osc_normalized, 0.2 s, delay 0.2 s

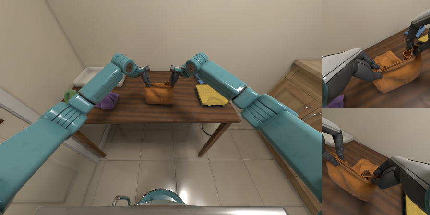R 672 -61 969, 1 35 -94, 100 1 1, 0, tips 14 46 122, 21 55 125, 4 57 124. L 672 72 968, 1 -34 -94, -100 0 -1, 0, tips 15 -37 125, 22 -51 126, 4 -48 126. Base. Head 0 49. Camera 149 0 1354, 66 0 -75, 0 -100 0

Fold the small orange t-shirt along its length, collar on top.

[0.002, 0.001, -0.001, 0.000, 0.000, 0.000, 1.00, 0.000, 0.000, 0.000, 0.000, 0.000, 0.000, 0.000, 0.000, 0.000, 0.000, 0.000, 0.000, 0.000, 0.000, 0.000, 1.00, 0.000, 0.000, 0.000, 0.000, 0.000, 0.000, 0.000, 0.000, 0.000, 0.000, 0.000, 0.000, 0.000, 0.000]
